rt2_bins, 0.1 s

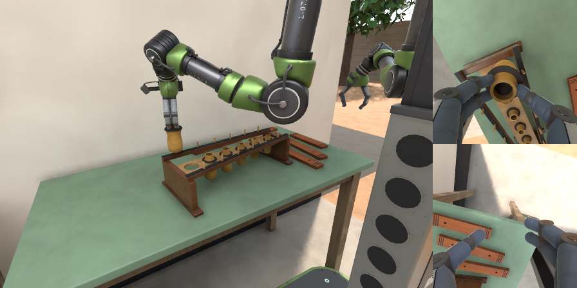R 378 -437 208, 0 0 -100, -93 -38 0, 55, tips 0 -36 145, 12 35 147, -12 36 147. L 413 435 262, 1 1 -100, 94 -33 0, 26, tips 0 22 145, 12 -22 147, -12 -22 146. Base. Camera -305 623 475, 84 -40 -38, -45 -89 -4

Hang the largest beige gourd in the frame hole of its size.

0 128 128 128 128 128 128 142 128 128 128 128 128 128 128 128 128 125 124 119 128 128 128 232 128 128 128 128 128 128 128 128 128 128 128 128
